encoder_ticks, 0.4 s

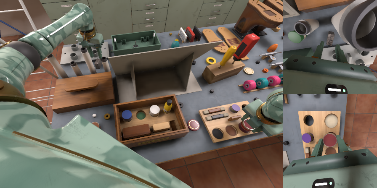R joints 70 41 -86 99 82 -97 124, 506 -229 61, 23 -14 -96, -55 -84 0, 43. L joints 44 56 -31 66 96 -109 -128, 478 541 74, -1 1 -100, -36 93 1, 37. Torso joints 352. Base. Head 32 57. Camera 121 37 574, 46 28 -84, 52 -85 0
2846,2518,1073,3171,2983,946,3455,43,2553,2686,1690,2795,3143,808,590,37,352,0,0,2048,2407,2700

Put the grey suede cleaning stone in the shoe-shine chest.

2837,2520,1072,3170,2971,955,3452,37,2553,2686,1690,2795,3143,808,591,37,352,0,0,2048,2406,2700
